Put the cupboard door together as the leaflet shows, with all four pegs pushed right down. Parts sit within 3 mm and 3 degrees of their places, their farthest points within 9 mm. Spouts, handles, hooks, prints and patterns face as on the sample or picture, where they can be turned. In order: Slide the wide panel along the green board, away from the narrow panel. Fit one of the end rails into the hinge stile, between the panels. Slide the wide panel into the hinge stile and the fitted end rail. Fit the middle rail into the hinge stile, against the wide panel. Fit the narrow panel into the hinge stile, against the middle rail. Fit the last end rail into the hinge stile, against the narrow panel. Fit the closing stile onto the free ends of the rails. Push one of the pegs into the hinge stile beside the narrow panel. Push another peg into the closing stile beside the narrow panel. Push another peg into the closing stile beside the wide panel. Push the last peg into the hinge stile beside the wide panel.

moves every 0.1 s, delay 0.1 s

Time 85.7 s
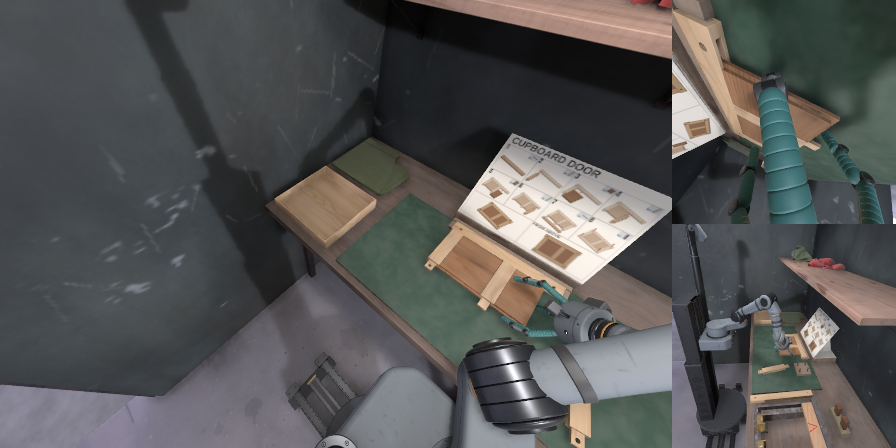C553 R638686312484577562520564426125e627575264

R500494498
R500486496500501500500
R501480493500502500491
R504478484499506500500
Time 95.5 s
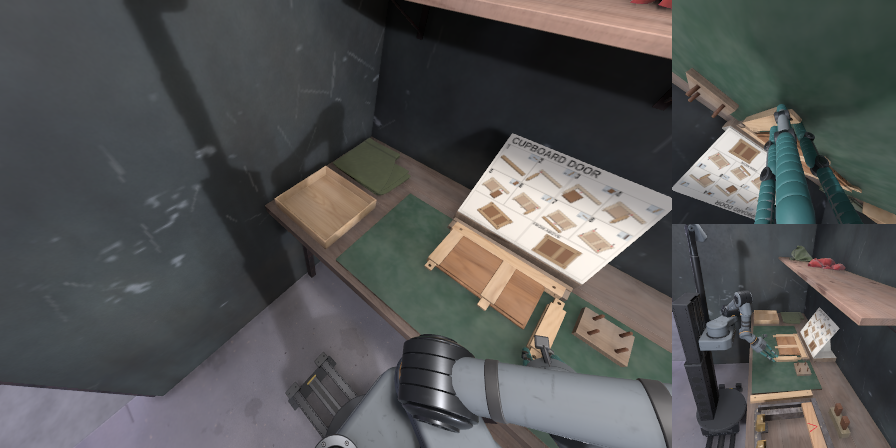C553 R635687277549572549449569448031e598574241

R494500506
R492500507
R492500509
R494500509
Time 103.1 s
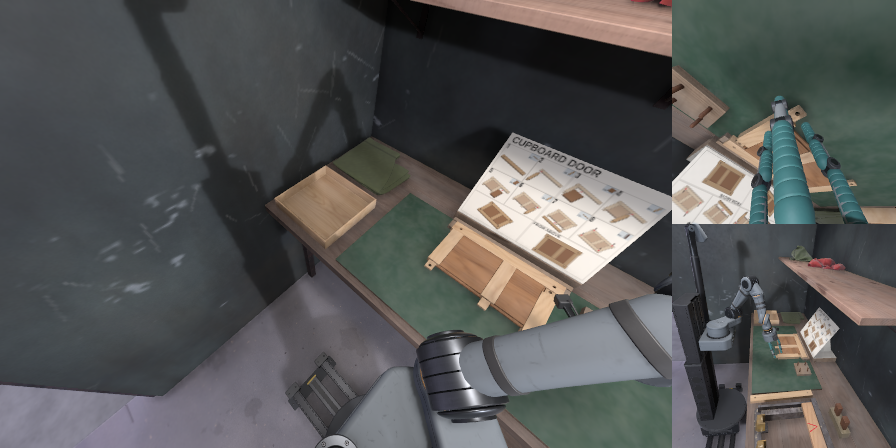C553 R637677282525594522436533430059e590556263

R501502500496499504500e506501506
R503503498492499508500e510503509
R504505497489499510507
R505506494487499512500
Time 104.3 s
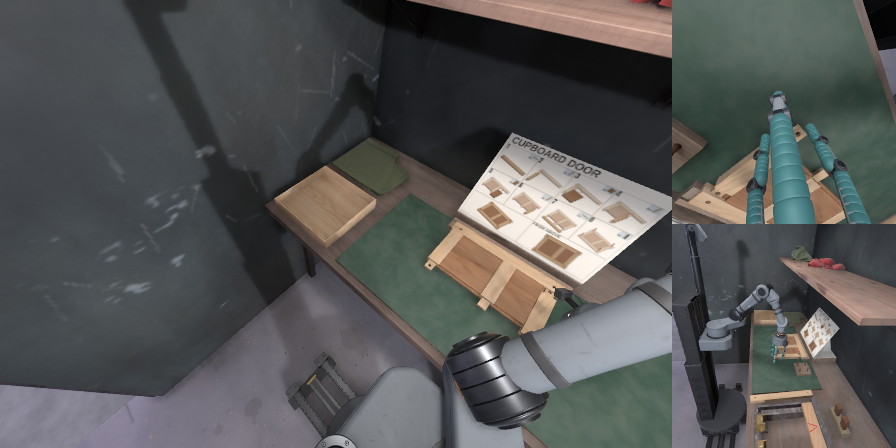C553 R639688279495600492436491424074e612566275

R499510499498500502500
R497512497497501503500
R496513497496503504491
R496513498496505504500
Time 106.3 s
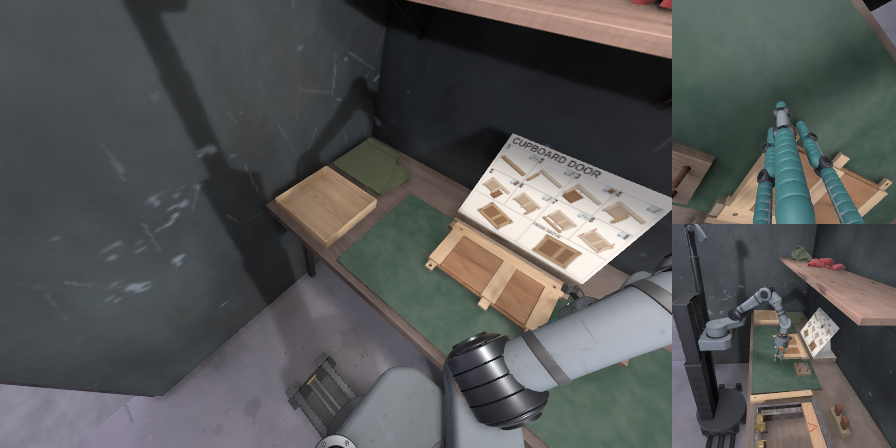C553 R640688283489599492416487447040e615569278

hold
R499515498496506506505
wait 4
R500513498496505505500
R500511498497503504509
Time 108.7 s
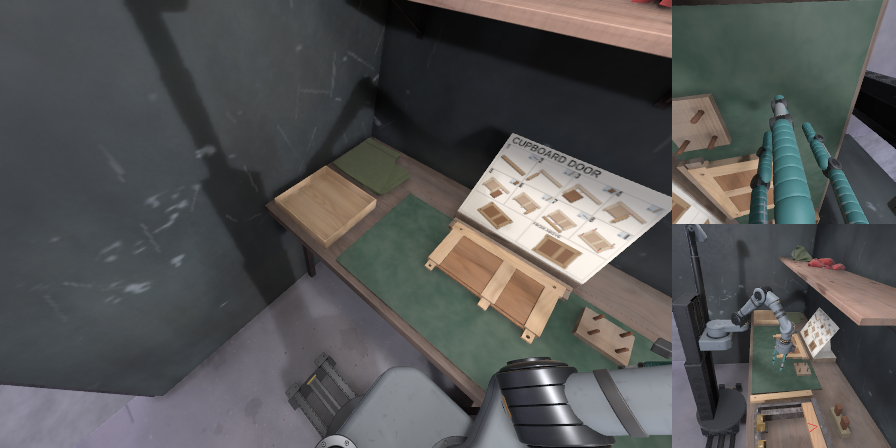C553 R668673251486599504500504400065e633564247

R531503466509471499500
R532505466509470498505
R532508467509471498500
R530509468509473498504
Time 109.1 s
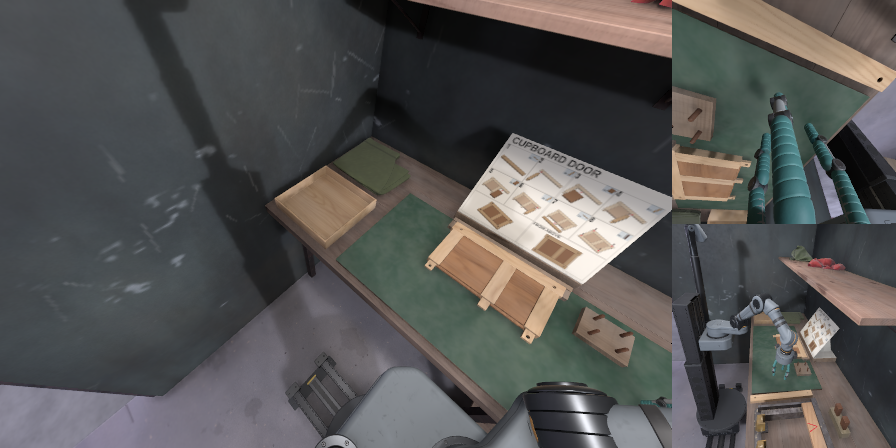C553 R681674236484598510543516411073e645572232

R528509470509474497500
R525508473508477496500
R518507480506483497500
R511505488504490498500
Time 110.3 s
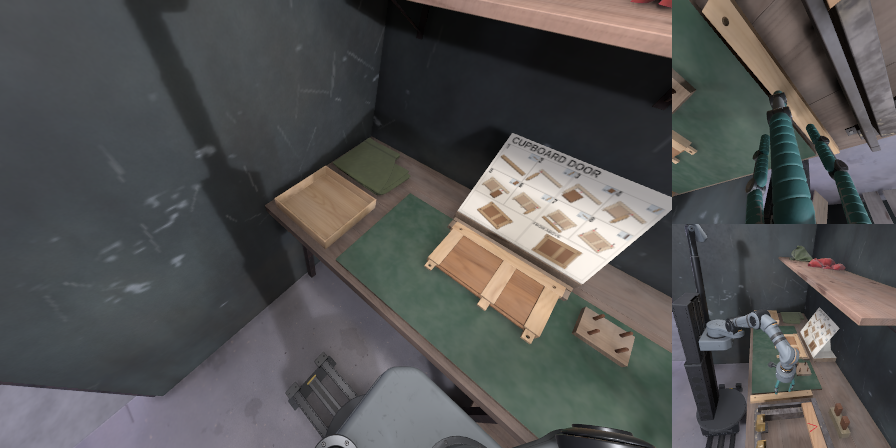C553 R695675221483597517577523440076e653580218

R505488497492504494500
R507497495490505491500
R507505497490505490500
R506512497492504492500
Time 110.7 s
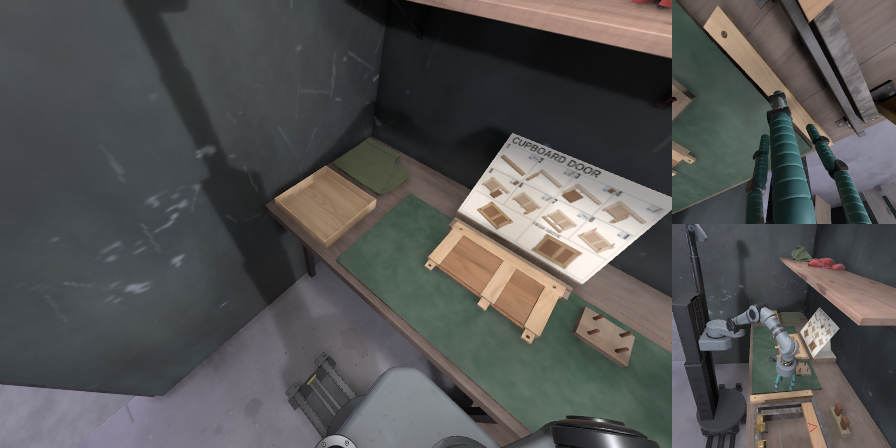C553 R698671219495600506575508434076e648573224

R504518498495503495500e498504511
R502520498e502510506
R500516500
R500510500
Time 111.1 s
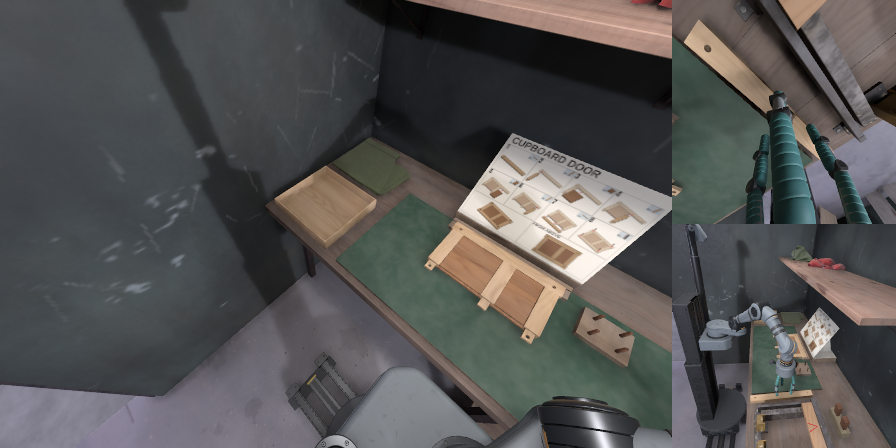C553 R699679219501600500572499431076e648576227

R499505499
hold
hold
hold
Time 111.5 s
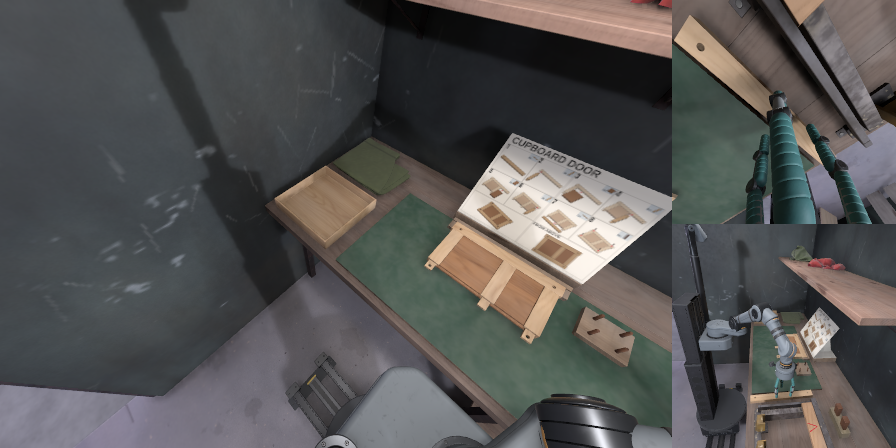C553 R699681219501600500572499431076e648576227

R501503500
R501506500
R500510500499499500500
R499514500
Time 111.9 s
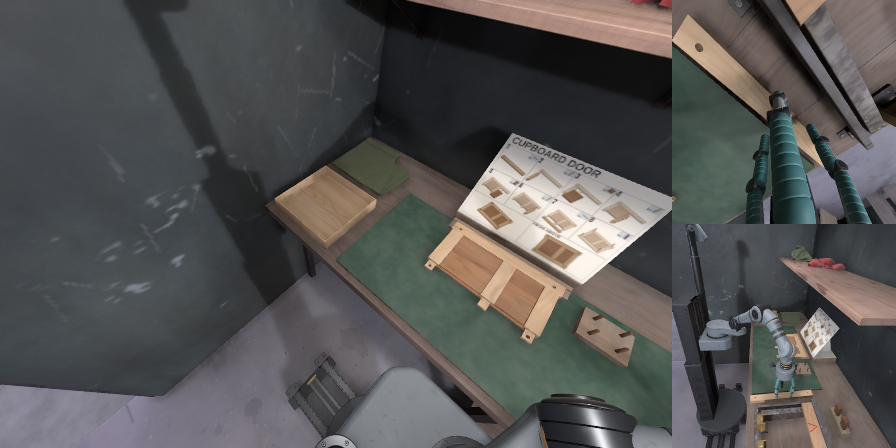C553 R699683219501600500573499432076e649578228

R499515500
R500513500
R500509500
R500505500
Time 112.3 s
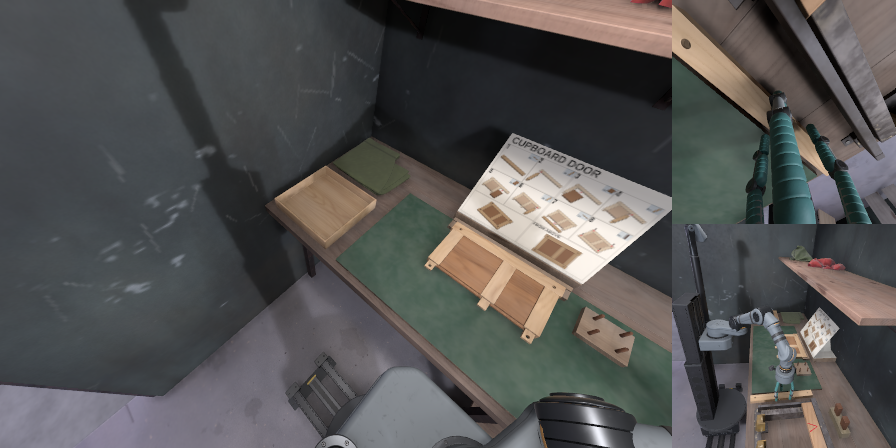C553 R699689219501600499573499432076e651581228

hold
hold
R500500500500500500473
hold
hold
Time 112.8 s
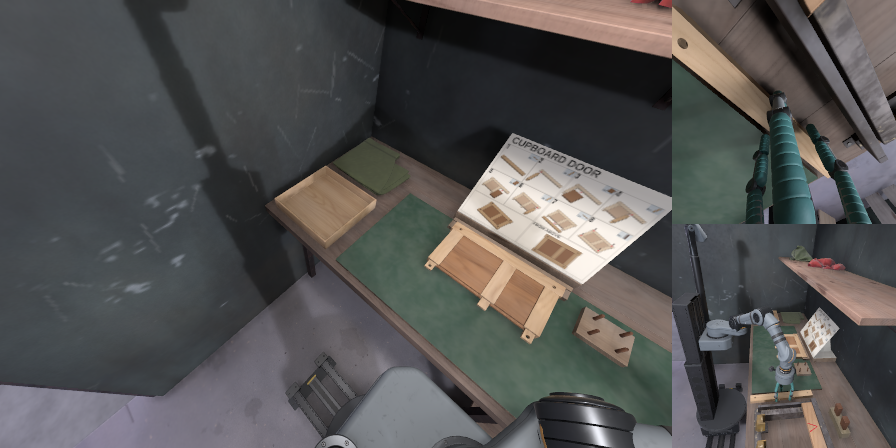C553 R699689219501600499573499432076e651581227

hold
hold
hold
hold
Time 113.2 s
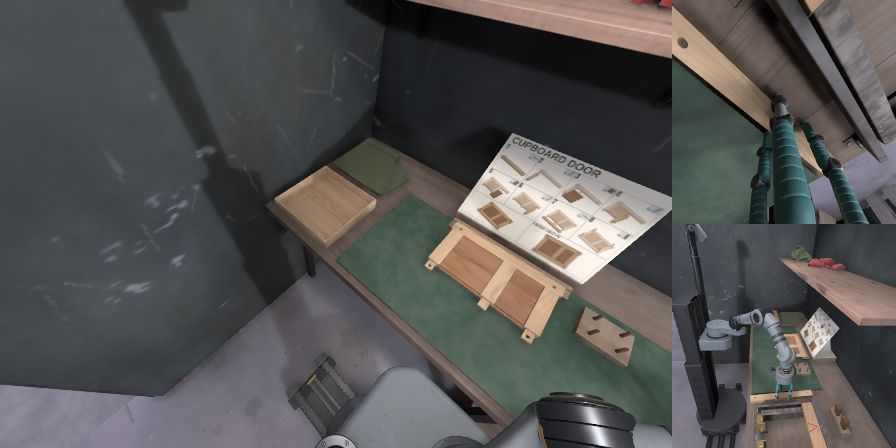C553 R699689219501600499573499432060e651581227

hold
hold
hold
R500497500
R500493500
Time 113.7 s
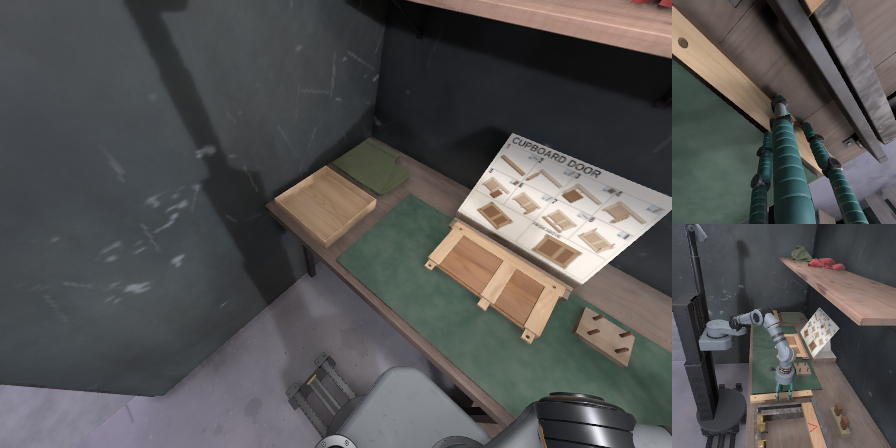C553 R699689219501600499573499432060e651581227

R500484500
R500475500
R500467500
R500463500
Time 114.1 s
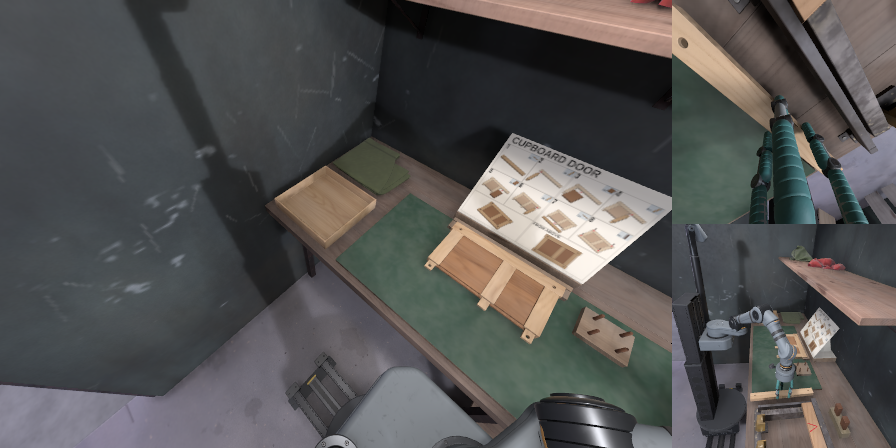C553 R699681219501600499573499432060e648575228

R497465503500502500500
R491470508500504500500
R480479518500508500500
R470487526500513501500
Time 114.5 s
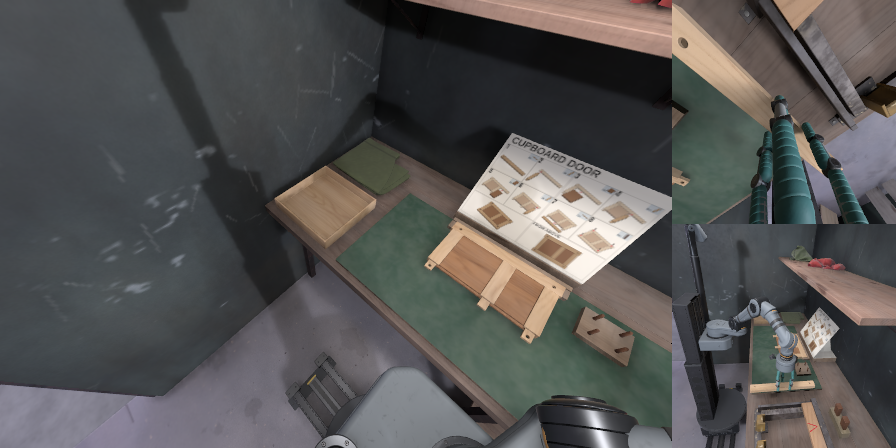C553 R697668220502600499571498430060e643569229

R463494533500517501500
R460498536500518501500
R459499536500519501500
R459499536500519501500
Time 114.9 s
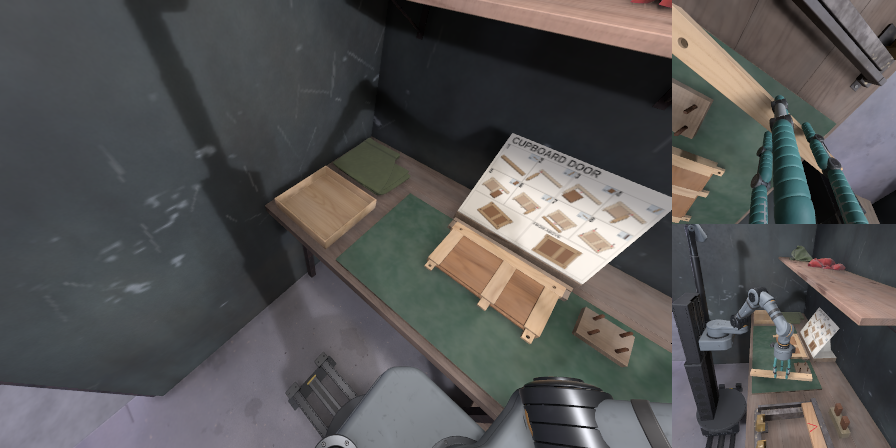C553 R680665236502600499549498413060e627559242

R459499536500519501500
R459497537500519501500
R460494536500518501500
R460492535500518501500
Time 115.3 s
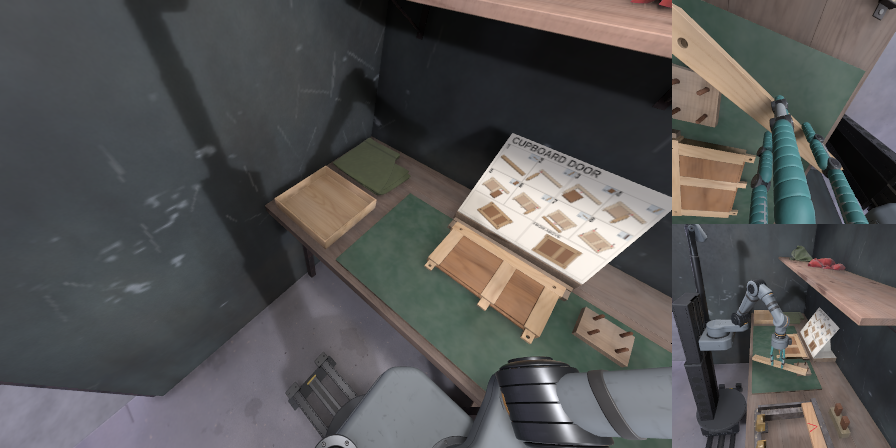C553 R662664252502600499522499402060e612553253

R460494535501518501500
R460498536501518501500
R461505536500519501500
R461510536500518501500
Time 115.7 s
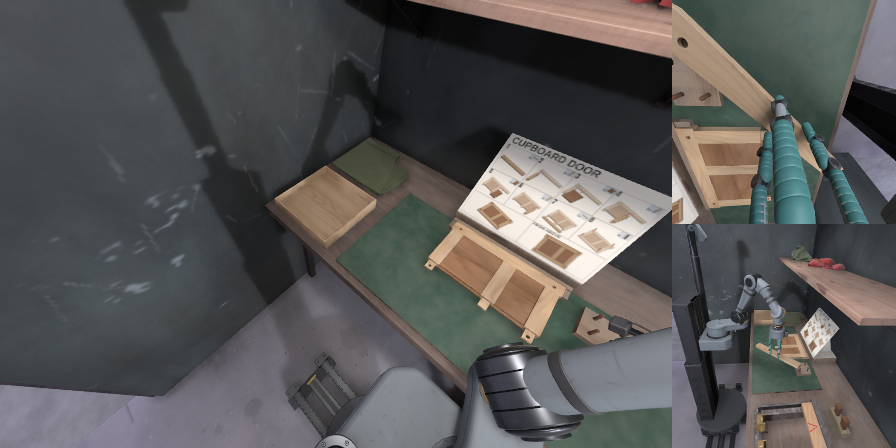C553 R647662266501600500497500400060e601550260

R461512535500518501500
R461511535501518500500
R460508535501518500500
R459504536500519500500
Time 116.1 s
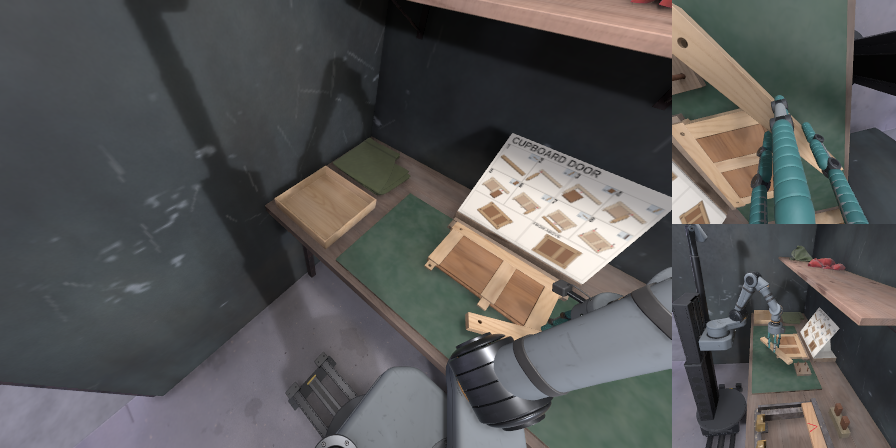C553 R627668284501600500466500406060e588550271

R460501536500519500500
R461500535501518501500
R464500532501516501500
R468501529501515500500
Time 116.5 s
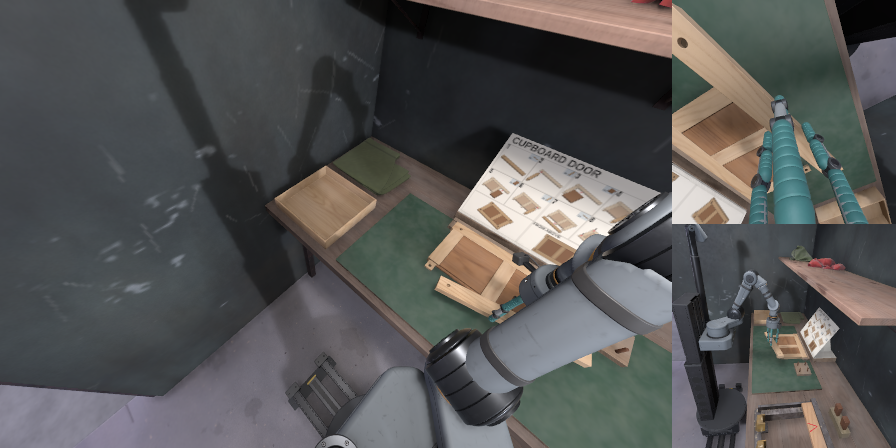C553 R610668299501600500441500419060e577551278

R475506522501512500500
R484512514500507500500
R493517507500504501500
R498519503
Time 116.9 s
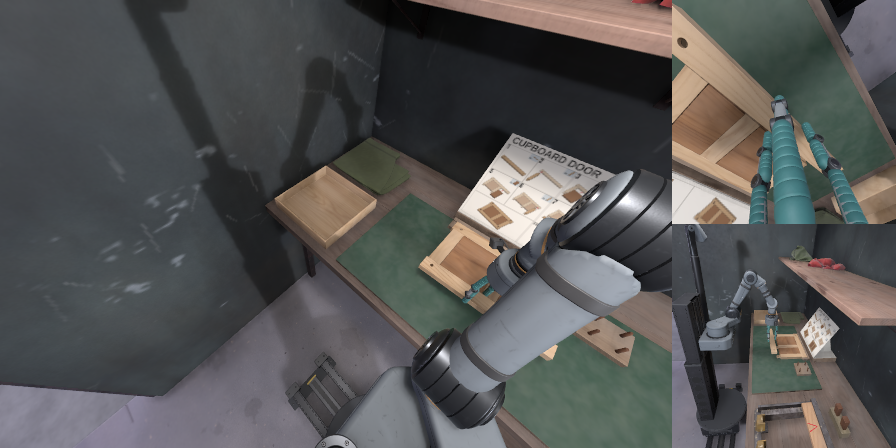C553 R601672308501600499430500429060e574553284

R500516500501500500500
R500510499
R500504499
hold
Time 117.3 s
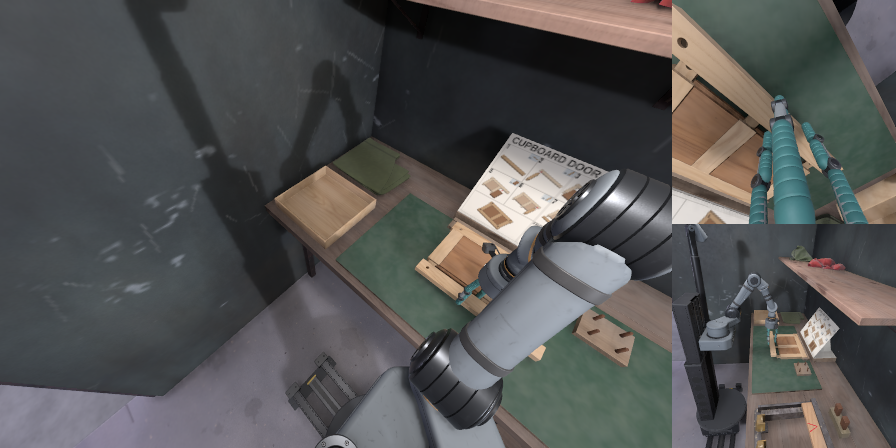C553 R600679308500600500429501429060e576556286

hold
hold
R500501500
R499504500
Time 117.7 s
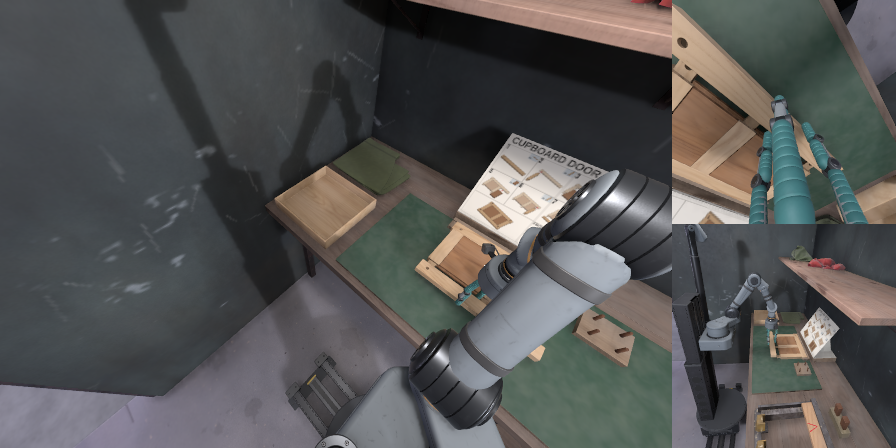C553 R600679308500600500429501429060e576556286

R499508500e500506503
R499511500
R500511500
R501510500
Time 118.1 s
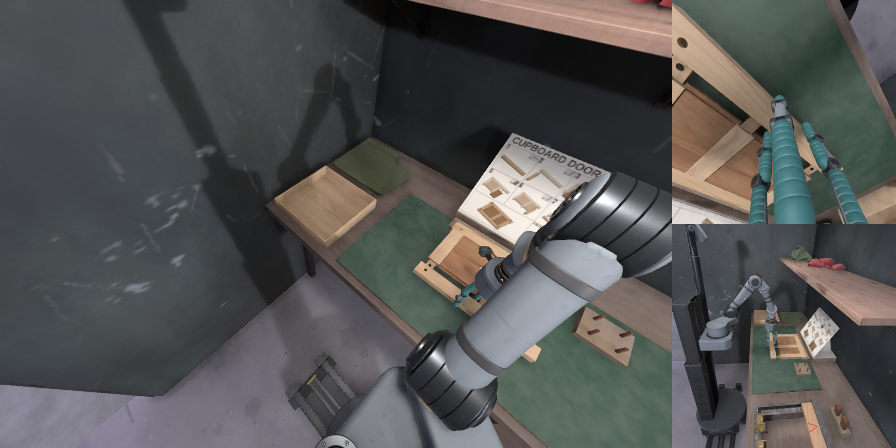C553 R600684308500600500429500429060e578559288

R501507501
R501504502
R501501503
hold
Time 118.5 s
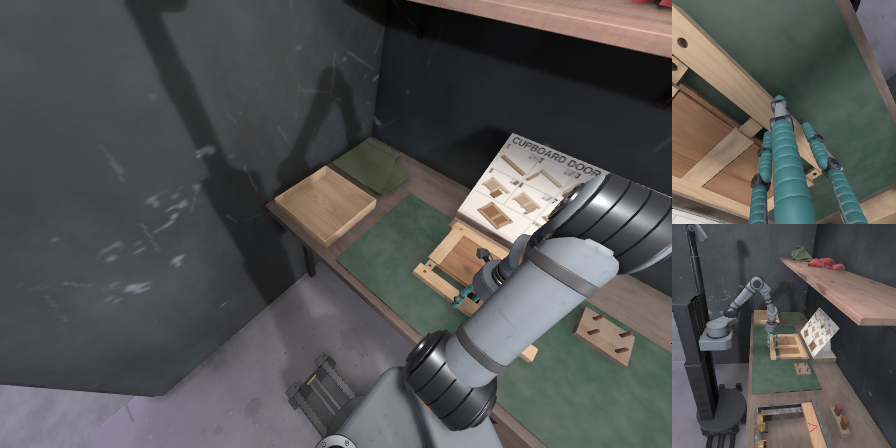C553 R601686309500600500430501429060e579560290

hold
hold
hold
R501500501
R502500501
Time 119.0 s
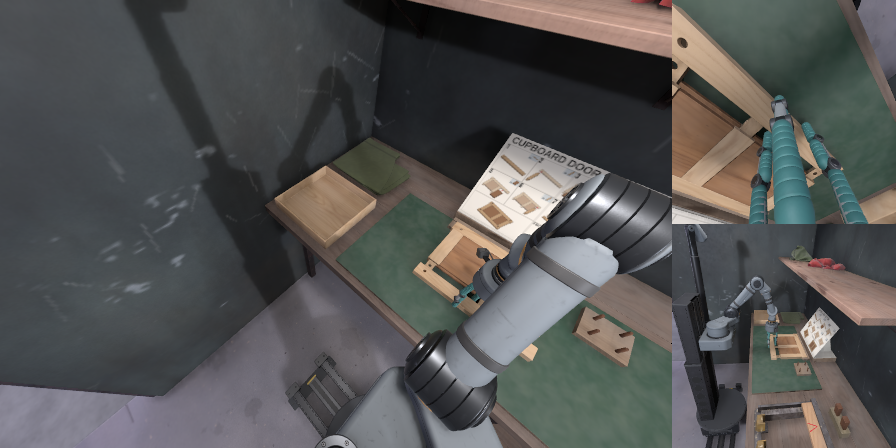C553 R601686309500600500429501429060e579560290

R503500502
R504499503
R504499504
R505499505
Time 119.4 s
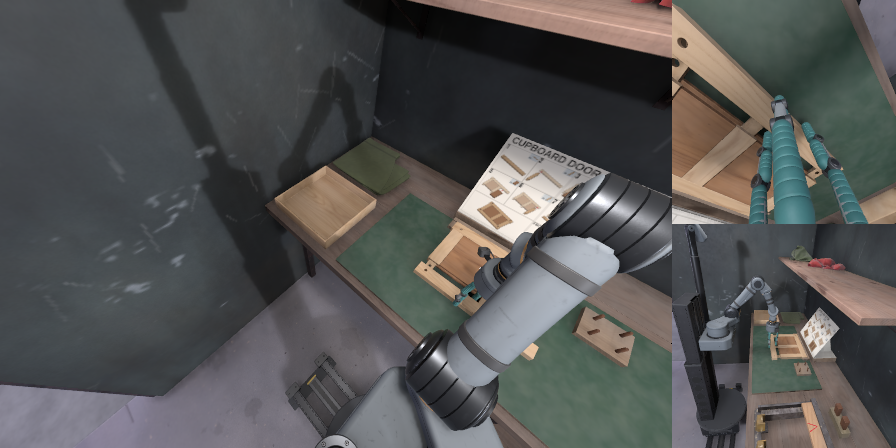C553 R602686310500600500430500429060e581561291

R506499506
R507499505
R507499505
R507499504
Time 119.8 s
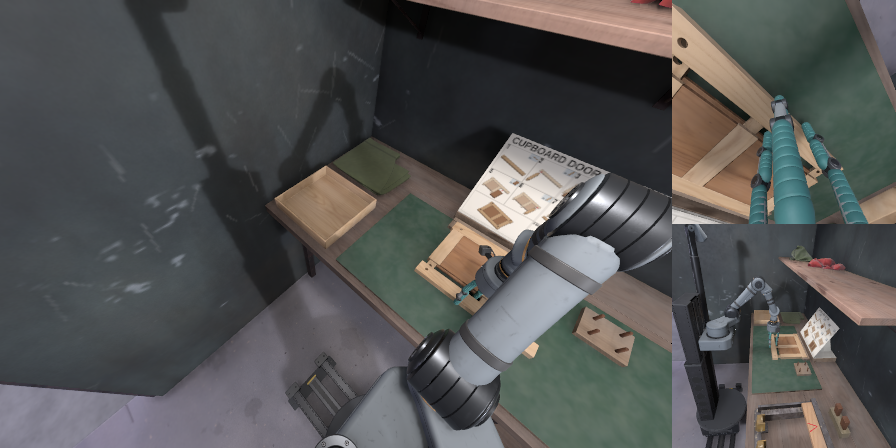C553 R603686311499600499430499429060e582561291

R507499504
hold
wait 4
R507500504
hold
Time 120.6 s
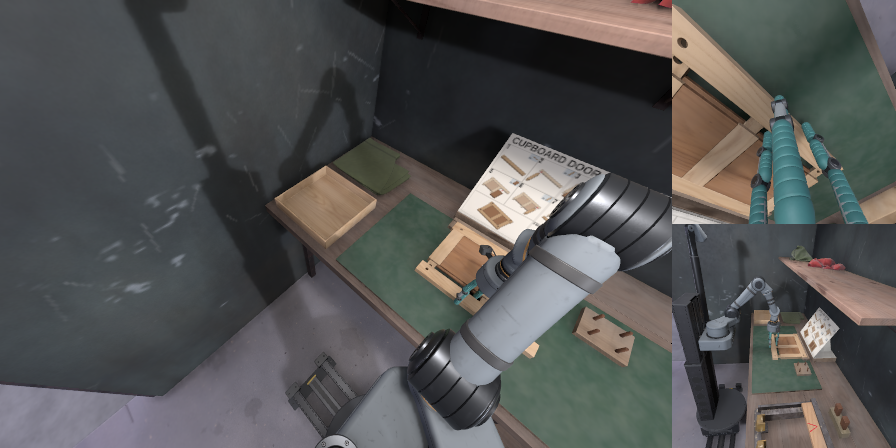C553 R603686311499600499429498429060e582562292

R509500502
hold
R507499501
R506499502
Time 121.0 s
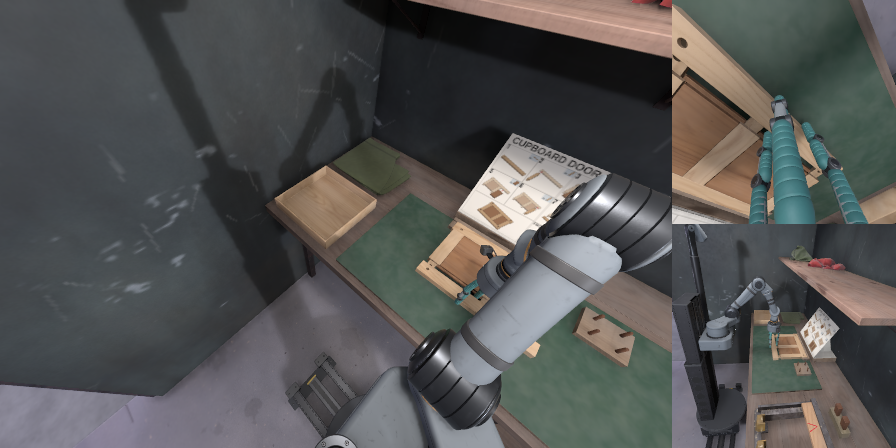C553 R604686311499600499430499429060e582561291

R505499503
hold
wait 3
R504499501
hold
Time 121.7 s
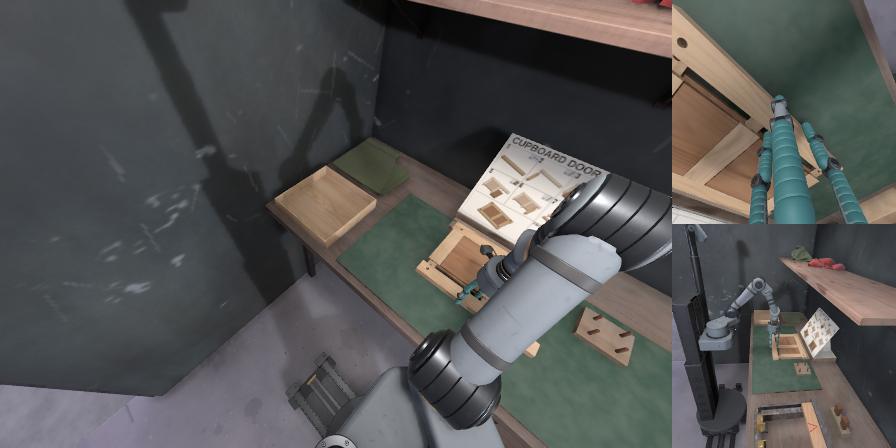C553 R604686311499600500430499429060e582561291

R503499500
R503500500501500499510
R503500500501500499504
hold
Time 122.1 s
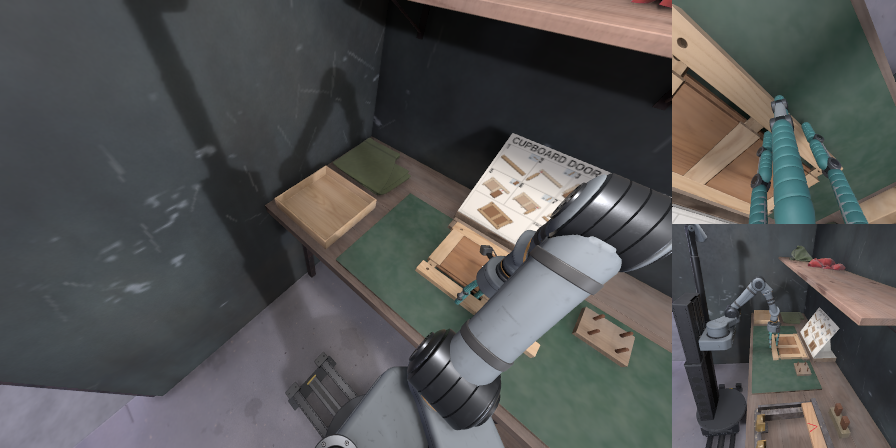C553 R604686311500600500430500429060e582561291

hold
hold
hold
hold
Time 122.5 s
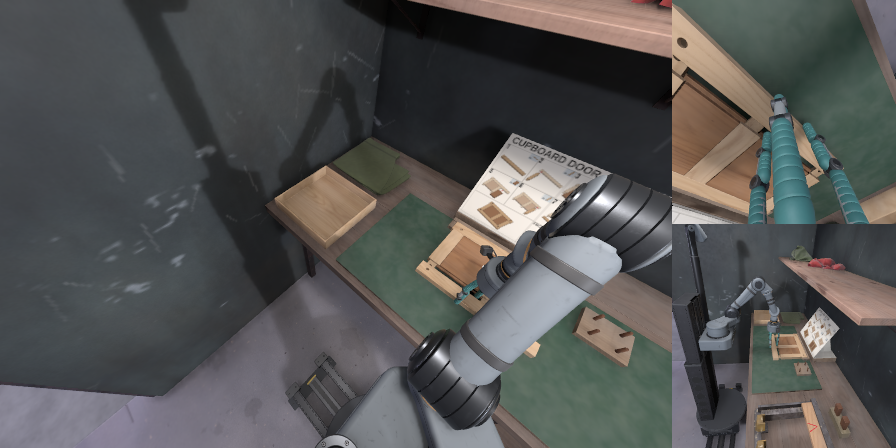C553 R604686311500600500430500429064e582561291

R501499500503500497500
R500499500506500494506
R499499501509500491500
R499500502510500490520
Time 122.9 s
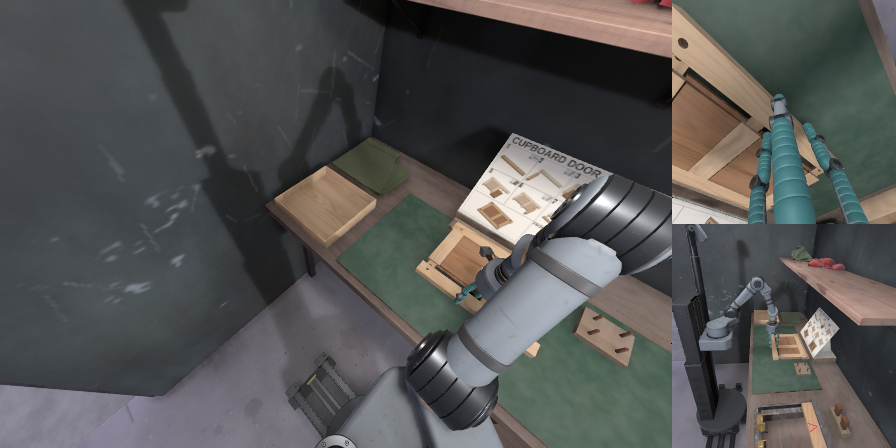C553 R604686311506600507430509429066e578559288

R500501501509500490500
R502503500507500492522
R502503499504500495500
R503503500501500498514
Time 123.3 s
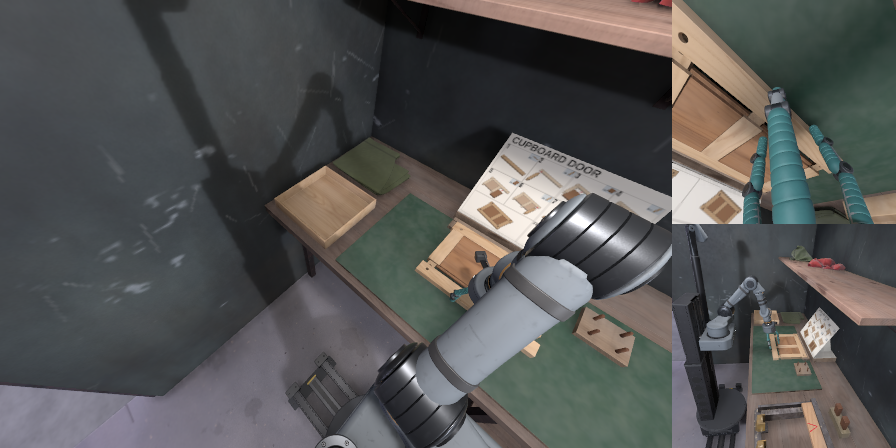C553 R604686312519596519432527431094e569563281

R505504503
R502503502
hold
hold
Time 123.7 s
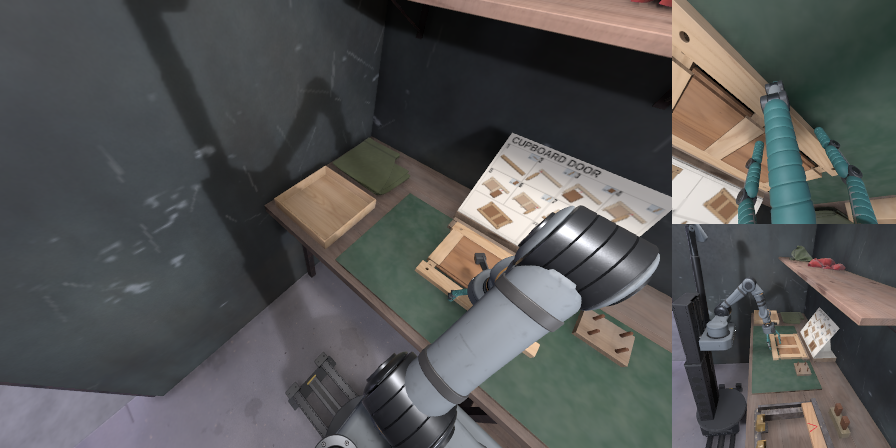C553 R605687312519596519432527431104e569564282

hold
R501500501
R501500502
R503500503
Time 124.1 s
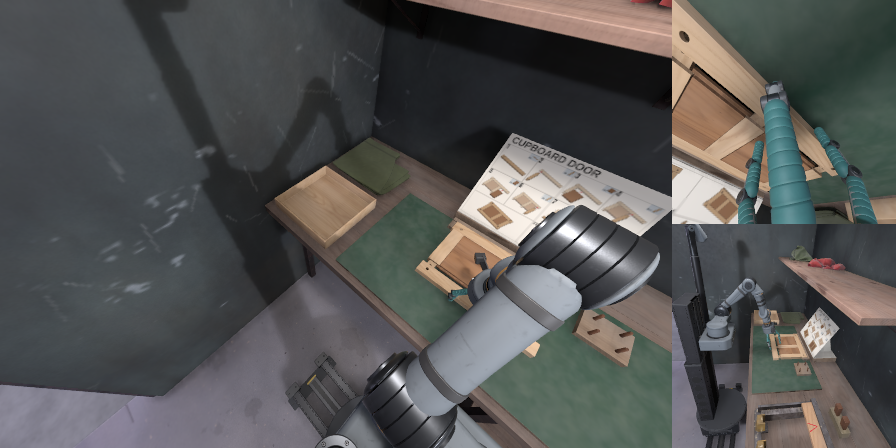C553 R605687313519596519432527432104e569564282

R504500504
R506500506
R508500507
R509500508
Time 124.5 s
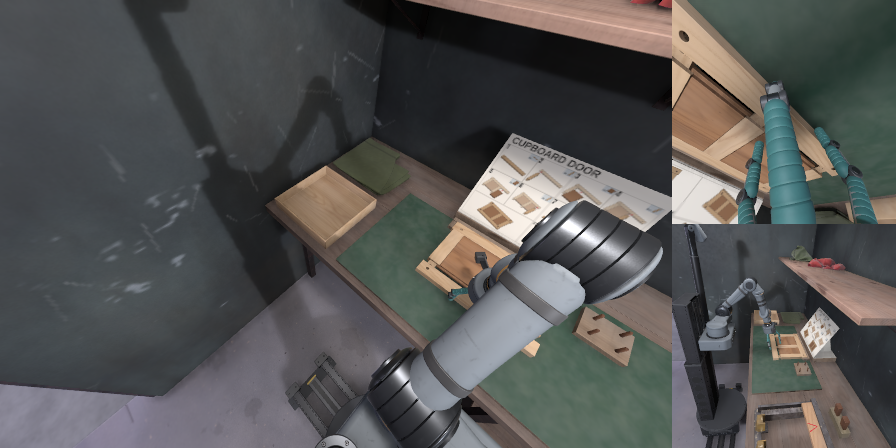C553 R606687313518597518432526432105e571564284

R501500500501500499500
hold
R499500499
hold
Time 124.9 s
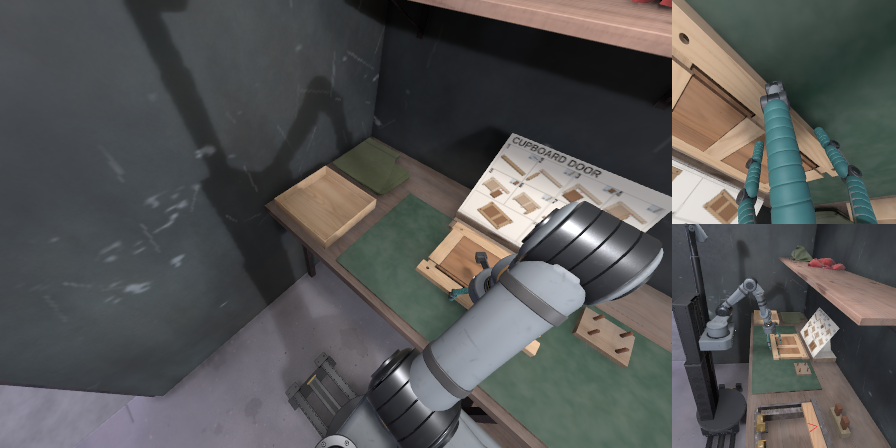C553 R605687313519596519432527432104e570564283

hold
hold
R500495499
R499490499
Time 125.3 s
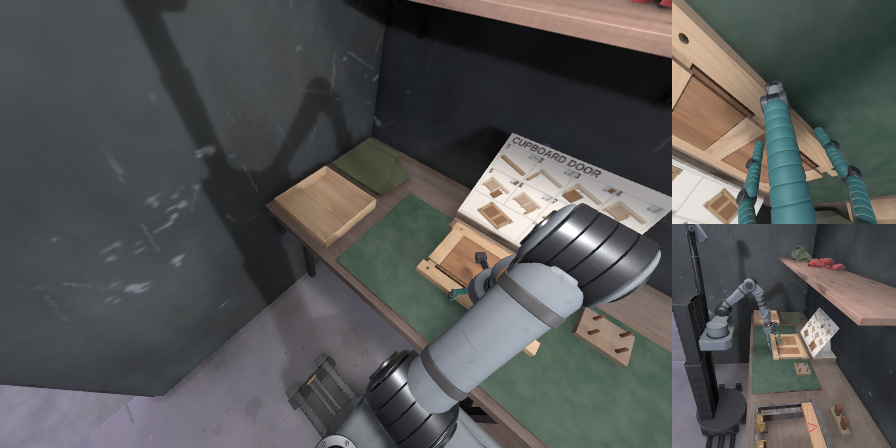C553 R605688313519596519432527432104e569564282

R500482498499498500500
R503477498497496500494
R508484496494492500500
R514494494490488501500
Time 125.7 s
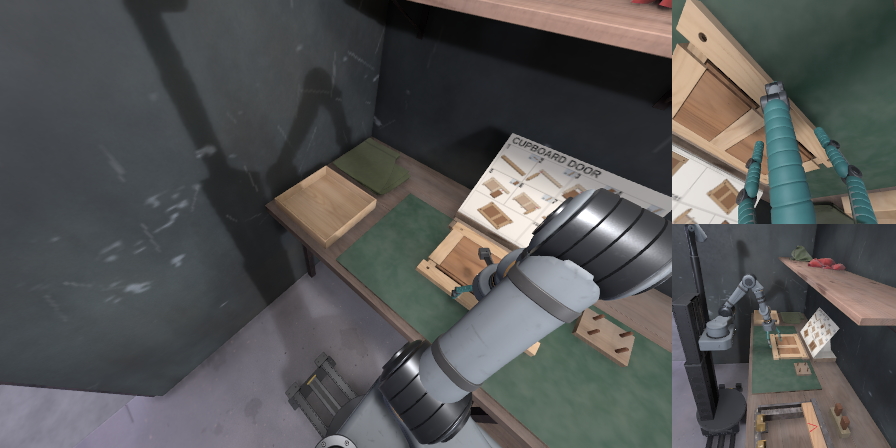C553 R606679312519597517436525428101e571555282

R515498493489486501496
R517503491488484501500
R519509491487482502500
R513514493490487502500
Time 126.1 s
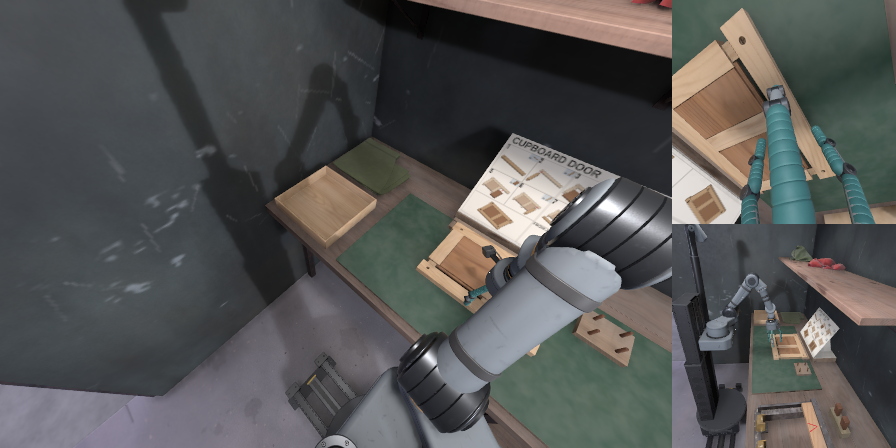C553 R613680309515599504454510412094e578558286

R506515497495494501500
R500513498498498500500
R499512498498499500497
R499510498497500501497
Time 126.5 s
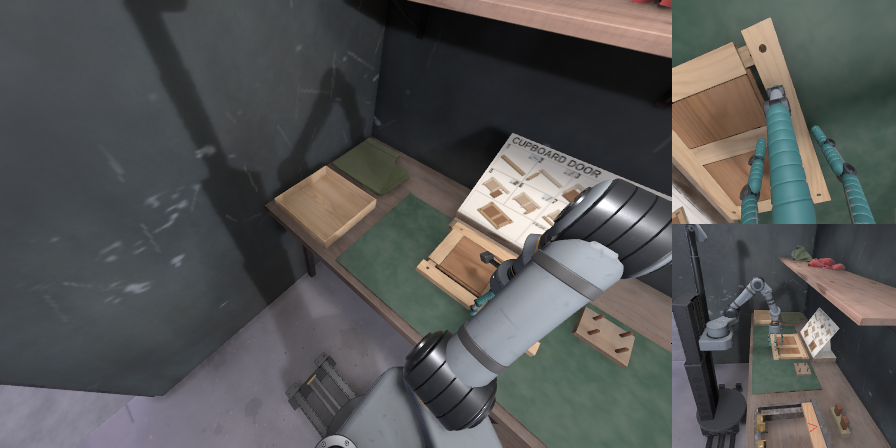C553 R616686307513599497463502407094e582562290

R498511495495501502500
R498513494493501503496
R498514495493502503489
R497514495
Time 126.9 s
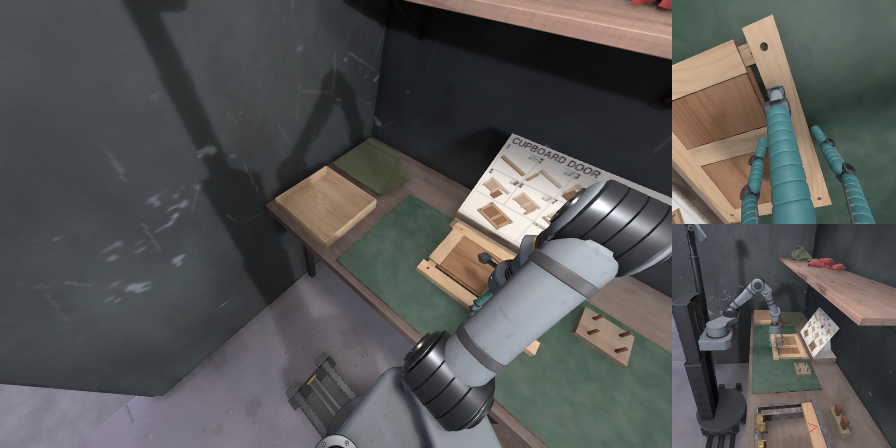C553 R617686308514599497463502407090e583563291

R498514496493503503488
R499514497493503503500
R500515499493502502487
R500514499493502502500
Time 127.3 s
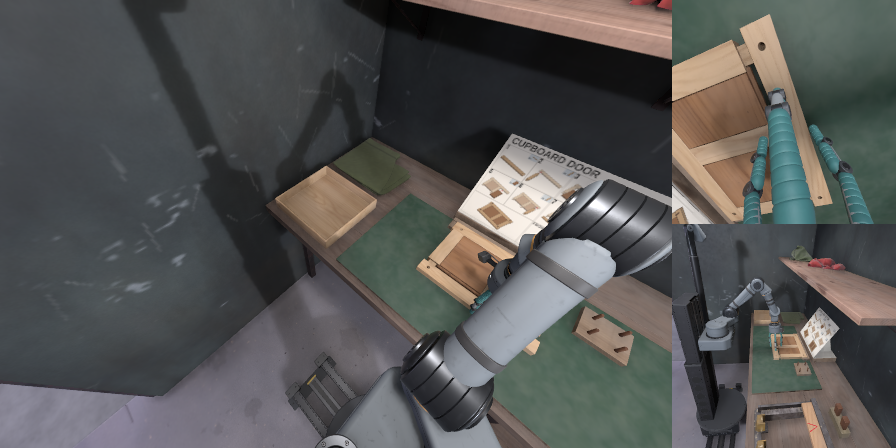C553 R617685309515599498462503408084e582563291

R499515498493503503488
R498515498493503502500
R498515498493504502484
R497515498493504502500
